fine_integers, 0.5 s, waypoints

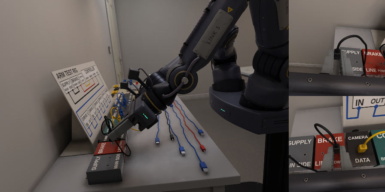R 618 191 96, 74 0 -68, 0 -100 0, 12. L 595 360 163, 82 -1 -57, -1 -100 1, 12. Base. Camera 505 812 371, 0 -97 -25, -99 2 -10
61812,19070,9555,-28749,33,-12614,1188,59497,35973,16294,27763,-77,14524,1187,0,0,0

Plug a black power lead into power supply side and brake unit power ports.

62498,18972,8539,-28709,54,-12703,0,59467,35999,16285,27778,-98,14515,26,-1,1,0
